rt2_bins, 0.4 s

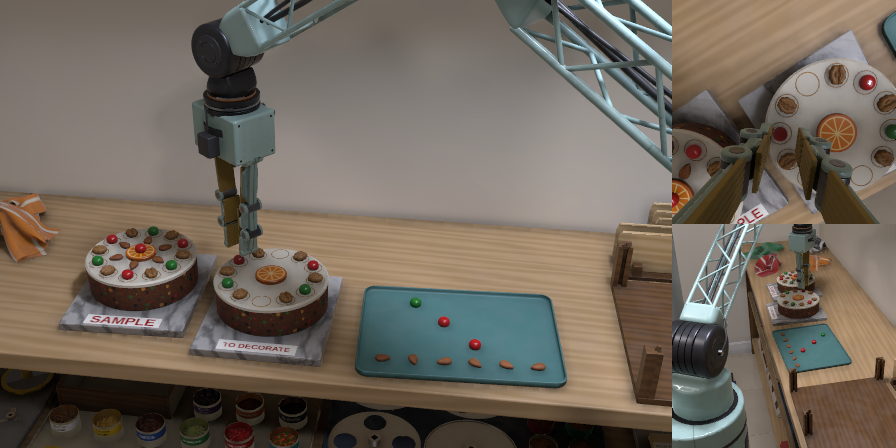R 518 848 127, 0 0 -100, -65 -76 0, 31. Camera -780 504 883, 87 12 -48, 13 -99 0

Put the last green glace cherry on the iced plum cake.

0 131 62 136 128 128 128 211
